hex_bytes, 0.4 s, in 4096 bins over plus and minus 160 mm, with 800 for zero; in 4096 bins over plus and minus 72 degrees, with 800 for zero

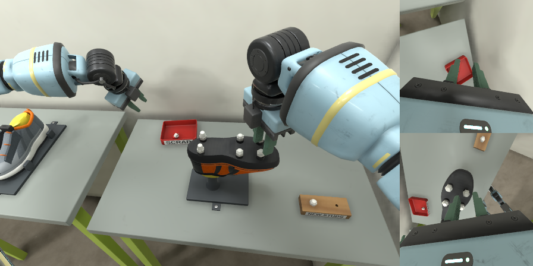R 104 398 342, 0 100 1, 37 1 -93, 29. L -246 485 621, 16 91 39, 54 -41 73, 30. Base. Camera 638, -6 72 69, 100 9 0

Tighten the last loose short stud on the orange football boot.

7F97FA903800800806C8B800800800800800800BAD800800800
